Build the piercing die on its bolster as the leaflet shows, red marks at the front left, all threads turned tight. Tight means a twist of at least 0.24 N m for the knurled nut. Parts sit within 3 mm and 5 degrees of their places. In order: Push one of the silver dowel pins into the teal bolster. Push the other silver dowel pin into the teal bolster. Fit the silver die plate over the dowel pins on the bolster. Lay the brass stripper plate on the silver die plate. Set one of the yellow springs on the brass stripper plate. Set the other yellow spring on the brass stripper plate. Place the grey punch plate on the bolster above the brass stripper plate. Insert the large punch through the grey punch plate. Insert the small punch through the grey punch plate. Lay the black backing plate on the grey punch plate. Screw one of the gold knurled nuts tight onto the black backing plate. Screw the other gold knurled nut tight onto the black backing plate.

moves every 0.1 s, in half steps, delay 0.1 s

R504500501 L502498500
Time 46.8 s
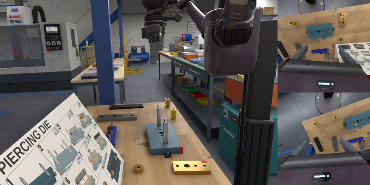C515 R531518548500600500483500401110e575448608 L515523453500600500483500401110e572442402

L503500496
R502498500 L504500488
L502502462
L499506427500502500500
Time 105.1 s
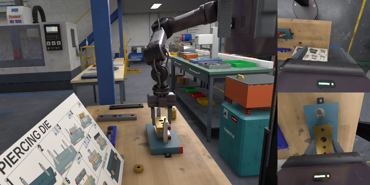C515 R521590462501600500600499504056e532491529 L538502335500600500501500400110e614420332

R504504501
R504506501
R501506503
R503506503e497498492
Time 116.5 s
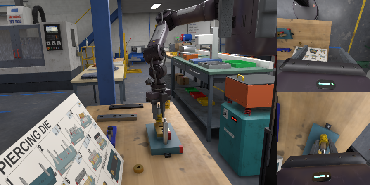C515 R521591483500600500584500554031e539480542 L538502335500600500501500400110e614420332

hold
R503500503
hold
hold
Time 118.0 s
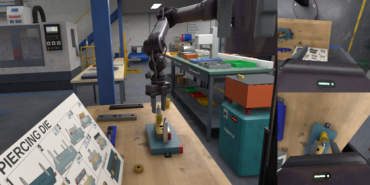C515 R520581483500600500584500554042e540476545 L538502335500600500501500400110e614420332

R515448546e539472538
R523482579e563484558
R531510604
R532526617
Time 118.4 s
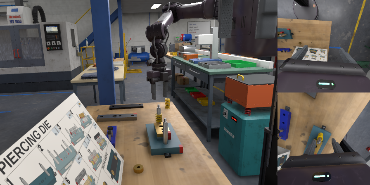C515 R523569493500600500584500554054e550470555 L538502335500600500501500400110e614420332

R535532620
R534532618
R534534618500500500500
R533534615
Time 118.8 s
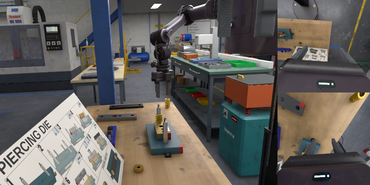C515 R530575519500600500584500554054e574473568 L538502336500600500501500400110e614419332

R533532615
R532532617
R534532618
R532532613e548506499
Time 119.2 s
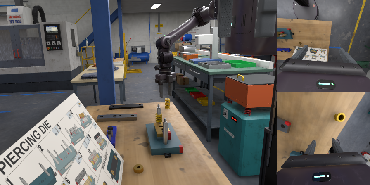C515 R537582542500600500585500553054e595475571 L538502336500600500501500400110e614419332

R527526592
R518516565
R511508534
R506502513
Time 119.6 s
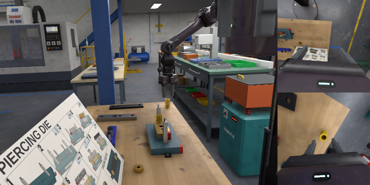C515 R543589566500600499584500554054e602475571 L538501336500600500501500400110e614420332

hold
hold
hold
hold
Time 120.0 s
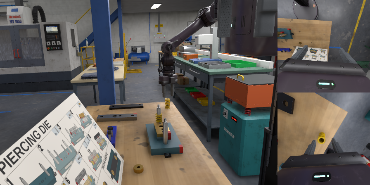C515 R544590568500600500584500554054e603475571 L538502336500600500501500400110e614420332

hold
hold
R501498496
R500498496
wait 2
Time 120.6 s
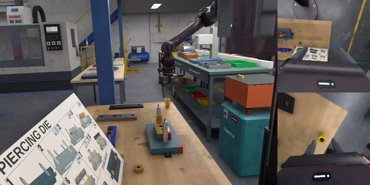C515 R544590568500600500584500554054e603475571 L538502336500600500501500400110e614420332

hold
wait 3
R498504495
R495512492
R497528492
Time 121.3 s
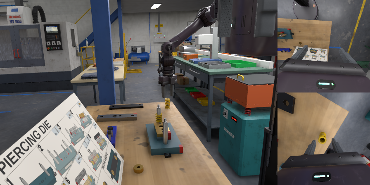C515 R543591567500600500584500554054e602475571 L538502336500600500501500400110e614420332

R498540495500498500460
R501532498500498500460
R501514498499500502460
R504504500
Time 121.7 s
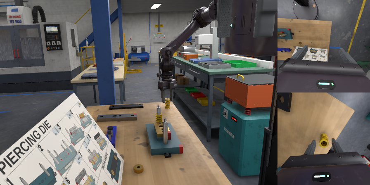C515 R542598566500600500584500554054e595476571 L538502336500600500501500400110e614420332

hold
R503498499502500501460
R501498498502500501468
R499498497500500500500
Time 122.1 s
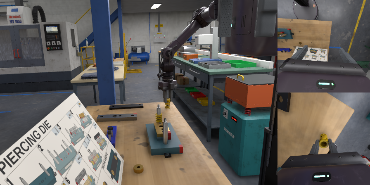C515 R543598566500600500584500554031e595476571 L538502336500600500501500400110e614420332

hold
hold
R502498501
hold
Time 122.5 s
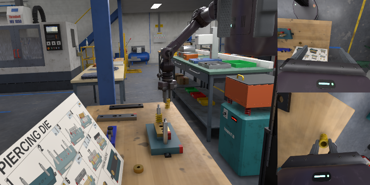C515 R542598566500600500584500554030e595476571 L538502336500600500501500400110e614420332

hold
hold
R503490497
R504480491
R506468466
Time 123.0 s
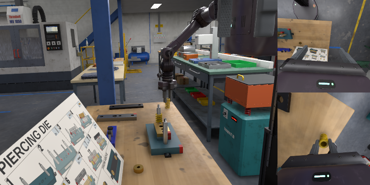C515 R542598566500600500584500554030e596475571 L538502336500600500501500400110e614420332

R510458435
R513456404
R515460382
R515464371
